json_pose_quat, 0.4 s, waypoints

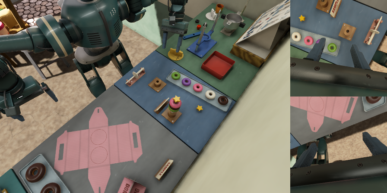R 347 -404 1116, 0 0 -100, 0 -100 0, 110. L 386 200 1066, 28 -33 -90, -93 -34 -17, 62. Base. Camera 778 -269 1627, -40 31 -86, 62 78 0
{"right": {"position": [0.347, -0.404, 1.116], "rotation": [0.001, -1.000, 0.000, 0.000], "gripper": 0.110}, "left": {"position": [0.386, 0.200, 1.066], "rotation": [0.051, 0.788, -0.574, 0.216], "gripper": 0.062}, "base": [0.000, 0.000, 0.000]}

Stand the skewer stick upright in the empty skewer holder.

{"left": {"position": [0.395, 0.256, 1.054], "rotation": [0.060, 0.899, -0.357, 0.247]}}
